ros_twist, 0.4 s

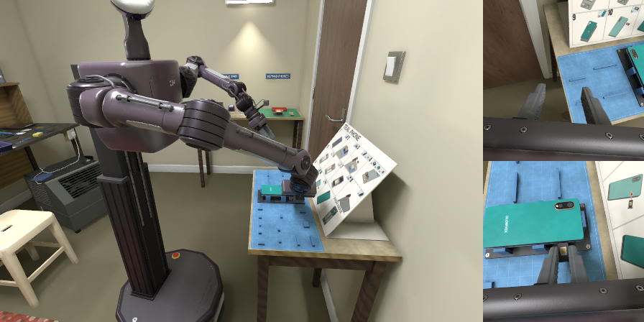R 568 72 43, -10 63 -77, 99 16 0, 14. L 431 377 165, 64 -9 -77, -14 -99 0, 50. Base. Camera 559 -687 535, -23 88 -42, 97 24 -2

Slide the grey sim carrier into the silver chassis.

right_twist: {linear: {x: 0.000, y: 0.003, z: -0.006}, angular: {x: 0.00, y: 0.00, z: 0.00}}
right_gripper: {position: 0.010}
left_twist: {linear: {x: 0.000, y: 0.000, z: 0.000}, angular: {x: 0.00, y: 0.00, z: 0.00}}
left_gripper: {position: 0.050}
cmd_vel: {linear: {x: 0.000, y: 0.000}, angular: {z: 0.000}}
